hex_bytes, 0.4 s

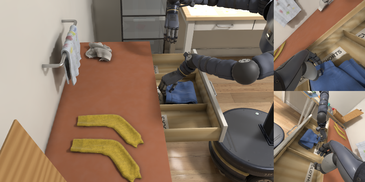R 205 693 1304, 0 100 0, -8 0 -100, 30, tips 15 24 124, 21 69 125, 4 70 125, -13 70 122, -28 71 109. L 165 863 1061, -2 100 0, 100 2 0, 16, tips 15 -35 123, 21 -66 125, 4 -66 125, -13 -63 121, -28 -65 109. Base. Camera 1550, 0 63 77, 100 0 0

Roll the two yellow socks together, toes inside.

800800800800800800AEC8008008008008008008008008008008008008008008007FF7B77719C5800802C348018638138007F38008007F28008007B98007FF7B2800800800800
